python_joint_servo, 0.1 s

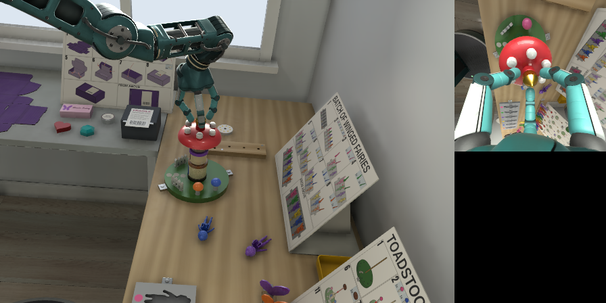R joints -21 48 42 25 -104 61, 562 209 225, 15 -12 -98, 78 -59 19, 40, tips 0 -28 152, 24 14 152, -25 14 152. Torso joints 832. Base. Camera 328 -697 785, 27 77 -58, 96 -27 10
arm.servo_j([-0.367, 0.834, 0.725, 0.438, -1.820, 1.067])
arm.gripper.move(0.040)
arm.move_thumb(0.000, -0.028, 0.152)
arm.move_index(0.024, 0.014, 0.152)
arm.move_middle(-0.025, 0.014, 0.152)
torso.move(0.832)
base.move(0.000, 0.000, 0.000)

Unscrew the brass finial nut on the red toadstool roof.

arm.servo_j([-0.361, 0.766, 0.863, 0.506, -1.653, 1.536])
arm.move_thumb(0.000, -0.029, 0.153)
arm.move_middle(-0.024, 0.014, 0.152)
